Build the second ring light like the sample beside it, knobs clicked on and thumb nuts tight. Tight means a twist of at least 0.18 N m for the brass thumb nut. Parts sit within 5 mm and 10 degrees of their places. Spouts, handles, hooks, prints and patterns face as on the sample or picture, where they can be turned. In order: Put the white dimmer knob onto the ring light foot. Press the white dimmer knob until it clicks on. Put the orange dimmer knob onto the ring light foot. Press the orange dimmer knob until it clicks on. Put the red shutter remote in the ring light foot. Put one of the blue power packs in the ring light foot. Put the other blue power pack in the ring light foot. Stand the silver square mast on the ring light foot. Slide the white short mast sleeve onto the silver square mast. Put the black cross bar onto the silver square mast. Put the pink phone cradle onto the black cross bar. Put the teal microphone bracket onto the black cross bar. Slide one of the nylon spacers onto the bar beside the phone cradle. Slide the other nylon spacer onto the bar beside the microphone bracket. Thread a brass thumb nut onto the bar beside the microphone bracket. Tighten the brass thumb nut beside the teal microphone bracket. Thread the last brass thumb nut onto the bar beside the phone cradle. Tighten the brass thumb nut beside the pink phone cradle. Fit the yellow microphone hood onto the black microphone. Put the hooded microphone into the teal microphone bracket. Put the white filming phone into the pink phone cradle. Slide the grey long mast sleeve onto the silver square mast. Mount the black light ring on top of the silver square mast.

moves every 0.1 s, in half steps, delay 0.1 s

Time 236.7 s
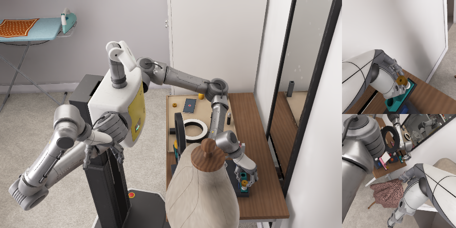C541 R429737460492597479588517545104t509490633i525612635m507613635r489613631e365749440 L573833509500600493411503546022t515470634i526432635m506433636r489453560e546778614

Lt500487497
Lt500487497
L499500504t500487497
L501502504t500487497
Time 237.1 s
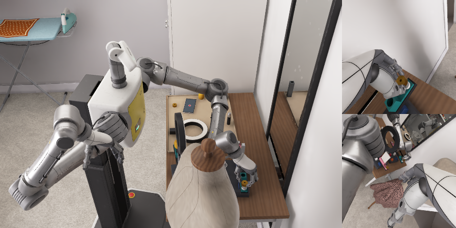C541 R429737460492597479588517545104t509490633i525612635m507613635r489613631e365749440 L573833509501600493411504546022t515470634i526432635m506433636r489453560e546779614

L501504504t500487497
L501504503t500487497
L499506502t500487497
L499508502t500487497
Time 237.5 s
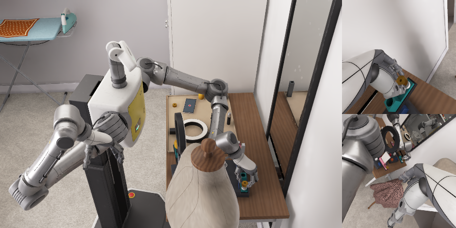C541 R429737460492597479588517545104t509490633i525612635m507613635r489613631e365749440 L573834509501600494411504546022t515470634i526432635m506433636r489453560e546779614

L501508503501498498500t500487497
L501506503t500487497
L499504502500500500500t500487497
L499506502t500487497
